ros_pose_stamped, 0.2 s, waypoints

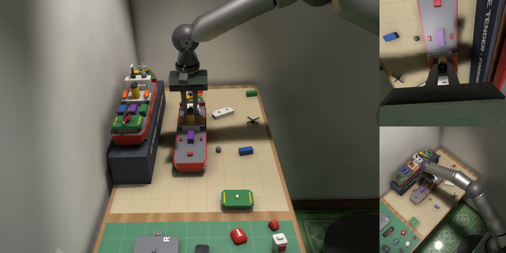R 717 -44 122, 0 -1 -100, 100 0 0, 20. Camera 660 850 649, 6 -83 -55, -100 -3 -6
pose: {position: {x: 0.7169, y: -0.0438, z: 0.1219}, orientation: {x: 0.708, y: 0.706, z: -0.002, w: 0.002}}
gripper: {position: 0.0197}

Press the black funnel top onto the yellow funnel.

pose: {position: {x: 0.7169, y: -0.0438, z: 0.1269}, orientation: {x: 0.708, y: 0.706, z: -0.002, w: 0.002}}
gripper: {position: 0.0153}
